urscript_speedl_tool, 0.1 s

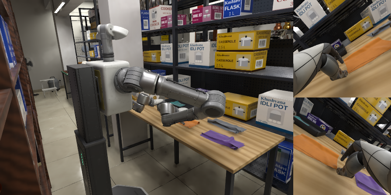R 242 535 1198, 33 90 27, 76 -42 49, 16, tips 15 28 134, 17 73 135, 7 47 80, -11 43 71. L 118 532 1387, 38 91 18, -77 41 -49, 16, tips 15 -28 134, 17 -73 135, 7 -47 80, -11 -43 71. Base. Camera 597, -2 28 96, 100 6 0

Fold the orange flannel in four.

speedl(in_tool([0.001, 0.030, -0.056, 0.39, 0.00, 0.02]), a=5) # right
rq_move(217) # right
set_thumb([0.000, 0.000, 0.000]) # right
set_index([0.000, 0.000, 0.000]) # right
set_middle([0.000, 0.000, 0.000]) # right
set_ring([0.000, 0.000, 0.000]) # right
speedl(in_tool([0.004, -0.037, -0.053, -0.33, 0.01, -0.02]), a=5) # left
rq_move(217) # left
set_thumb([0.000, 0.000, 0.000]) # left
set_index([0.000, 0.000, 0.000]) # left
set_middle([0.000, 0.000, 0.000]) # left
set_ring([0.000, 0.000, 0.000]) # left
set_base([0.000, 0.000, 0.00])
